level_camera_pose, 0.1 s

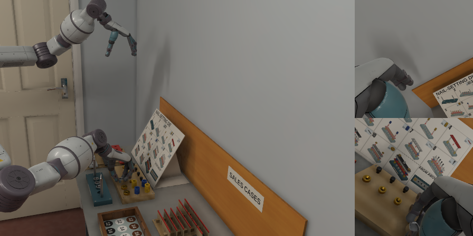R -226 821 1435, 3 100 1, 90 -4 44, 17, tips 22 38 153, 34 74 155, 8 77 154. L -278 301 1807, 0 100 0, -89 0 -45, 119, tips 22 14 152, 30 -130 154, 6 -130 154. Base. Camera 888, 2 34 94, 100 -5 0
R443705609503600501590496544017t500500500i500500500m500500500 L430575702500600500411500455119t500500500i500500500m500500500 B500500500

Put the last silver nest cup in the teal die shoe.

R435704602503600501590497544002t501508498i499495499m500496498
